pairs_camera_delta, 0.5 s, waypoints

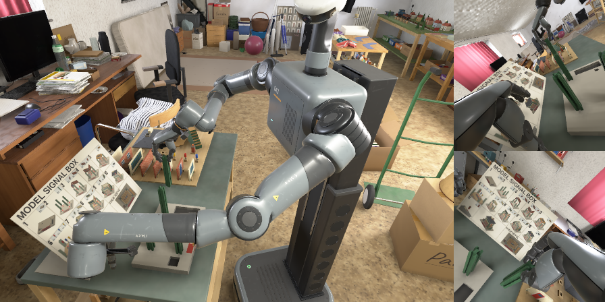R -237 27 1031, -4 82 57, -100 -8 5, 13, tips 17 31 123, 25 62 125, 6 60 125, -13 42 57. L -338 274 786, -10 65 75, 34 73 -59, 96, tips 17 13 122, 29 -106 123, 6 -107 125, -18 -107 121. Base. Camera 829, 1 -82 -57

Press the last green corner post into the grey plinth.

R: position x=+73 y=+75 z=-61 rotation rx=-0.1 ry=-0.7 rz=-0.8 grip=-13 thumb thumb_x=+4 thumb_y=+30 thumb_z=-13 index index_x=-1 index_y=-17 index_z=-6 middle middle_x=+0 middle_y=-16 middle_z=-7 ring ring_x=+0 ring_y=+0 ring_z=+0 | L: position x=+0 y=+0 z=+0 | base forward=+0 left=+0 turn_left=+0.0
